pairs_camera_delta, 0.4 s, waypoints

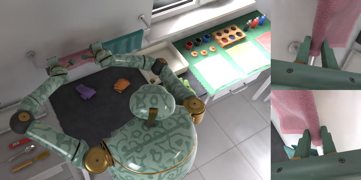R -239 -226 1445, -45 -36 82, -18 -86 -48, 21. L -437 -140 1372, -43 -36 83, 19 86 48, 22. Base. Camera 1451, 6 -56 -83

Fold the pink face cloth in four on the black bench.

R: position x=+2 y=+1 z=-4 rotation rx=+0.9 ry=-0.1 rz=+0.1 grip=-3 | L: position x=+2 y=-1 z=-6 rotation rx=+0.1 ry=-0.1 rz=+0.0 grip=-2 | base forward=+0 left=+0 turn_left=+0.0
